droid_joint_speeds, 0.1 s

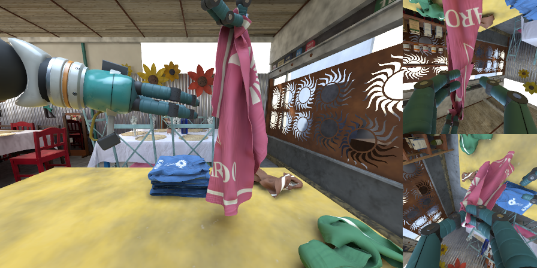R joints 138 38 -89 91 -85 105 149, 467 -57 1257, 52 -42 -74, -10 83 -54, 0, tips 0 -12 144, 12 0 144, -12 0 146. L joints 79 75 -78 128 -15 -13 14, 467 33 1102, 52 -83 -18, 85 53 0, 34, tips 0 26 145, 12 -25 147, -12 -25 146. Torso joints 485. Base. Head 0 10. Camera 201 0 1098, 98 0 -17, 0 -100 0

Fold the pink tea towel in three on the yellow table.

[0.00, 0.00, 0.00, 0.00, 0.00, 0.00, 0.01, 1.00, 0.000, 0.000, 0.000, 0.000, 0.000, 0.000, 0.000, 0.000, 0.000, 0.01, 0.00, -0.01, 0.01, 0.01, -0.01, 0.00, 0.73, 0.000, 0.000, 0.000, 0.000, 0.000, 0.000, 0.000, 0.000, 0.000, 0.000, 0.000, 0.000, 0.00, 0.00, 0.00]
